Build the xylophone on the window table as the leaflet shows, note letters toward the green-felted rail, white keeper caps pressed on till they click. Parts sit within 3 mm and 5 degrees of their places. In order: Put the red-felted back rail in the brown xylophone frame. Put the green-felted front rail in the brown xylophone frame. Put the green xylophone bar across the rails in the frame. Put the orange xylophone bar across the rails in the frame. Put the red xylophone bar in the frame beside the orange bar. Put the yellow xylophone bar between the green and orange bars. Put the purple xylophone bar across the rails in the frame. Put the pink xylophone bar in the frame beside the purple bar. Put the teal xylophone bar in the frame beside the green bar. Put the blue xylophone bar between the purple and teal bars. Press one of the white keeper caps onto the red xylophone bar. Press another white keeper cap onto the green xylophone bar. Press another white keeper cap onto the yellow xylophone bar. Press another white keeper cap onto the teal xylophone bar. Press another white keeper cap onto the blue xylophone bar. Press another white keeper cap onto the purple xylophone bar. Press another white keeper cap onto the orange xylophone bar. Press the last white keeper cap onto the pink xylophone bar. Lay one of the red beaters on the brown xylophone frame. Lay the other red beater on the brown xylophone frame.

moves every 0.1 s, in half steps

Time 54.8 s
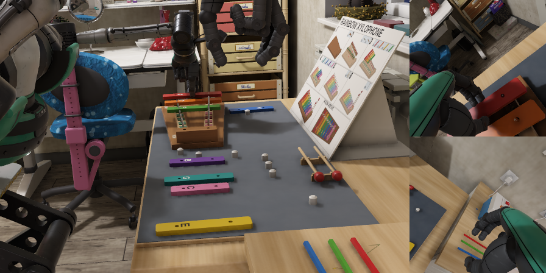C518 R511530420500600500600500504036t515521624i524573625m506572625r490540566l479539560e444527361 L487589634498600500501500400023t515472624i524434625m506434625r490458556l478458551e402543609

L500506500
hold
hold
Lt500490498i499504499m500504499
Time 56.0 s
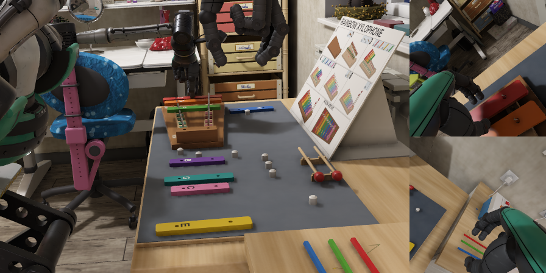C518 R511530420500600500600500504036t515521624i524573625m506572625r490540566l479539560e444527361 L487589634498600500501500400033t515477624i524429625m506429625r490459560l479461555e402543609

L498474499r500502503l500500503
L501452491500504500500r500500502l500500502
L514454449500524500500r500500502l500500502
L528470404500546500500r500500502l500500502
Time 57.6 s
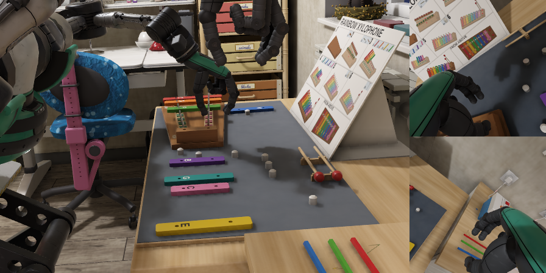C518 R511530420500600500600500504036t515521624i524573625m506572625r490540566l479539560e443526361 L503580546499600502401499488036t515479624i524428625m506428625r490460566l479461560e422531608

L506500361497564501500e571458474
L504498360497566501500e579456465
L501500361497566501500e582462458
L500498360497566501500e585466450
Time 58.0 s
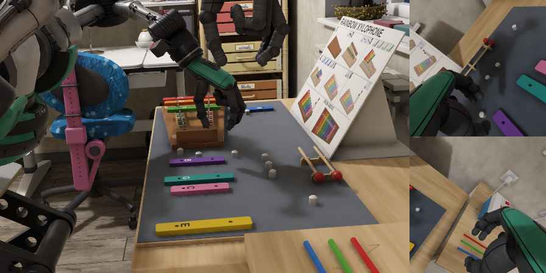C518 R511530419500600500600500504036t515521624i524573625m506572625r490540566l479539560e444527361 L504580518499600502405498533036t515479624i524428625m506428625r490460566l479461560e438522601

L494500361497566501500e584474442
L493498360496566500500e583478434
L490500360496564500500e580482428
L487500361497564501500e579488418
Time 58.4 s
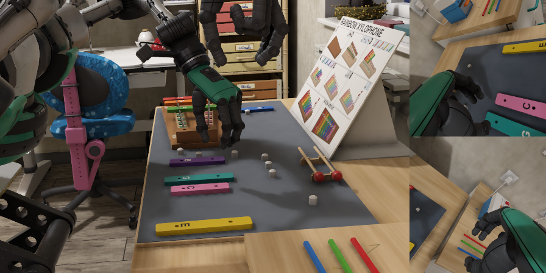C518 R511530420500600500600500504036t515521624i524573625m506572625r490540566l479539560e444527361 L502580490499600502429498571036t515479624i524428625m506428625r490460566l479461560e456517587

L485500360497564501500e577498409
L484498362496564500500e572508403
L480500361496564500500
L478508364496562500500
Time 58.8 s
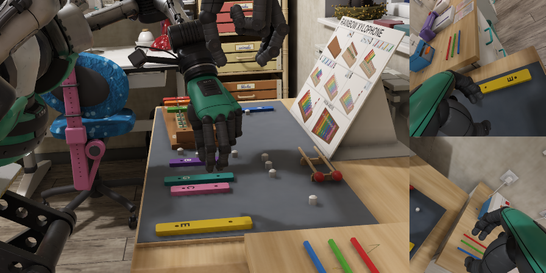C518 R511530419500600500600500504036t515521624i524573625m506572625r490540566l479539560e444527361 L498580462499600501468499595036t515479624i524428625m506428625r490460566l479461560e470518568

L479534382497554501500
L482558405498544499500e537552412
L491562444498526499500
L498550477
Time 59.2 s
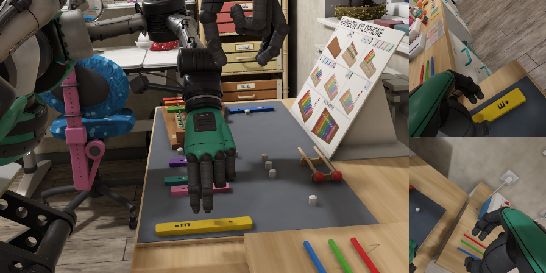C518 R511530419500600501600500504036t515521624i524573625m506572625r490540566l479539560e444527361 L495590446499600501493499600036t515479624i524428625m506427625r490460566l479461560e478527550

L499530497
hold
hold
hold
L503514499
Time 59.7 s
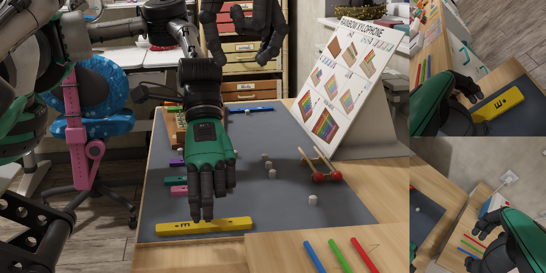C518 R511530419500600501600500504036t515521624i524573625m506572625r490540566l479539560e444527361 L495593445499600500493500600036t515479624i524428625m506427625r490460566l479461560e479529550

L506530499497500501500t500497500i500502500m500503500
L504534498t500496500i500501500m500502500
L501524498t500498500i500501500m500502500
L500512500t500496499i500502500m500502499l500500499
